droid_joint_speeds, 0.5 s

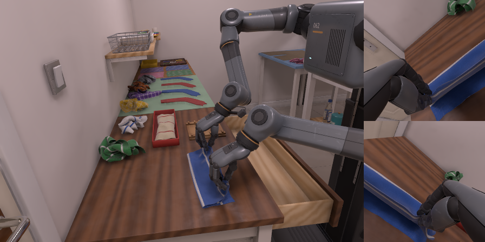R joints 91 34 -122 108 29 -55 124, 533 13 868, 3 0 -100, 100 7 3, 0, tips 14 38 124, 24 52 125, 6 53 125, -13 47 121. L joints 8 51 -40 119 9 -66 61, 519 217 868, 4 1 -100, -100 -6 -4, 0, tips 16 -36 123, 24 -49 124, 6 -50 125, -13 -48 121. Torso joints 708. Base. Camera 632 783 1325, -1 -91 -41, -100 5 -8

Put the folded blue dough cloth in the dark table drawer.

[-0.01, -0.01, -0.01, -0.01, -0.01, 0.00, 0.01, 1.00, 0.000, 0.000, 0.000, 0.000, 0.000, 0.000, 0.000, 0.000, 0.000, 0.000, 0.000, 0.000, 0.00, 0.00, -0.01, -0.01, -0.01, 0.01, 0.01, 1.00, 0.000, 0.000, 0.000, 0.000, 0.000, 0.000, 0.000, 0.000, 0.000, 0.000, 0.000, 0.000, 0.037, 0.000, 0.000, 0.000]
